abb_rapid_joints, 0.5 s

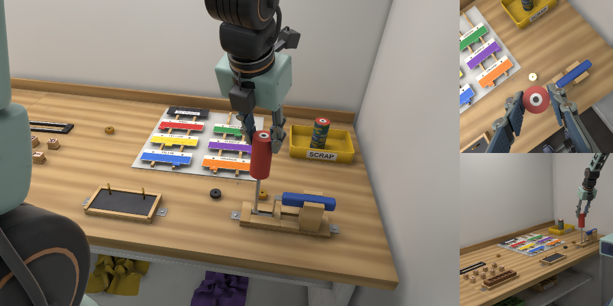R joints 12 8 -10 130 5 18 -4, 453 -169 212, 38 -15 -91, -37 -93 0, 39. Torso joints 381. Base. Camera -67 -170 541, 81 10 -58, 15 -99 4
MoveAbsJ [12.4,8.1,-9.8,130.4,4.7,17.8,-4.1], vmax, fine, tool0;
g_MoveTo 38.9;
Set_torso [380.8];
Set_base [0.0,0.0,0.0];

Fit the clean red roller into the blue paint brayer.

MoveAbsJ [13.2,9.9,-9.1,131.1,6.1,15.3,-5.5], vmax, fine, tool0;
g_MoveTo 28.1;
Set_base [0.0,0.1,0.0];
